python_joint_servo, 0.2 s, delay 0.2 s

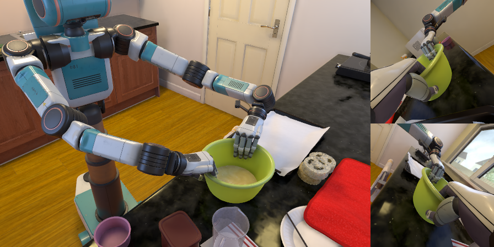R joints 70 -1 -51 36 95 -59 -63, 668 131 59, 7 35 -94, 19 92 35, 1, tips 15 40 122, 21 58 122, 4 52 122, -12 53 119, -28 61 108. L joints 62 38 -37 45 106 -78 -77, 653 293 61, 14 -33 -93, -36 86 -36, 1, tips 15 -42 122, 21 -62 122, 4 -54 123, -13 -54 120, -28 -64 108. Torso joints 434. Camera 1093 -275 640, -66 51 -55, 60 80 1
right.servo_j([1.228, -0.017, -0.887, 0.635, 1.653, -1.025, -1.106])
right.gripper.move(0.001)
right.move_thumb(0.015, 0.040, 0.122)
right.move_index(0.021, 0.058, 0.122)
right.move_middle(0.004, 0.052, 0.122)
right.move_ring(-0.012, 0.053, 0.119)
right.move_little(-0.028, 0.061, 0.108)
left.servo_j([1.086, 0.669, -0.643, 0.782, 1.856, -1.365, -1.351])
left.gripper.move(0.001)
left.move_thumb(0.015, -0.042, 0.122)
left.move_index(0.021, -0.062, 0.122)
left.move_middle(0.004, -0.054, 0.123)
left.move_ring(-0.013, -0.054, 0.120)
left.move_little(-0.028, -0.064, 0.108)
torso.move(0.434)

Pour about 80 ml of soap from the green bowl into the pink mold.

right.servo_j([1.195, -0.011, -0.821, 0.624, 1.712, -1.023, -1.178])
right.gripper.move(0.000)
right.move_thumb(0.021, 0.077, 0.099)
right.move_index(0.019, 0.039, 0.114)
right.move_middle(0.005, 0.040, 0.116)
right.move_ring(-0.012, 0.050, 0.119)
right.move_little(-0.028, 0.059, 0.108)
left.servo_j([1.084, 0.642, -0.598, 0.694, 1.913, -1.400, -1.410])
left.gripper.move(0.000)
left.move_thumb(0.021, -0.076, 0.099)
left.move_index(0.020, -0.045, 0.117)
left.move_middle(0.005, -0.041, 0.116)
left.move_ring(-0.012, -0.049, 0.117)
left.move_little(-0.027, -0.061, 0.108)
